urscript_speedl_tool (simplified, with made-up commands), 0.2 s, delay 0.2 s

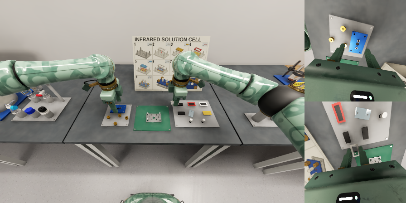R 117 406 355, 0 100 1, -1 1 -100, 22. L -174 405 333, 1 100 1, 2 -1 100, 62. Base. Head 1 49. Camera 462, 0 75 66, 100 0 0

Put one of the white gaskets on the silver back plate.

right: speedl(in_tool([-0.173, 0.100, -0.003, 0.00, -0.03, 0.00]), a=5)
right: rq_move(209)
left: speedl(in_tool([0.000, 0.000, 0.000, 0.00, 0.00, 0.00]), a=5)
left: rq_move(112)
set_base([0.000, 0.000, 0.00])
set_head([0.00, 0.00])
